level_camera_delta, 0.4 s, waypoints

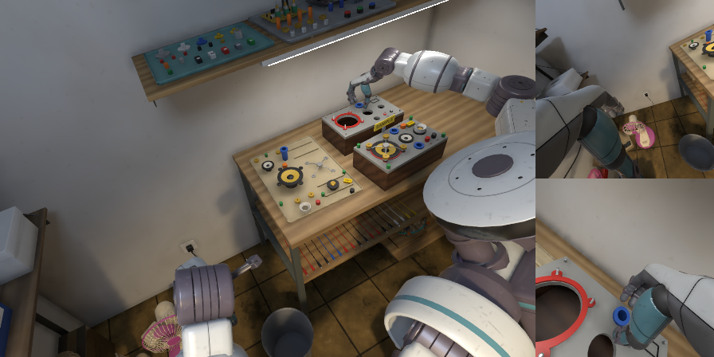R 316 812 1293, 0 100 -1, -57 1 82, 51, tips 21 22 153, 34 94 154, 9 94 154. L -232 651 307, 0 100 0, 69 0 -72, 119, tips 21 14 152, 30 -130 154, 6 -130 154. Base. Camera 944, -11 69 72, 99 16 0

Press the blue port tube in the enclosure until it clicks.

R501488498500500500494t500503500i500497500m500497500 L500500500 B500500500
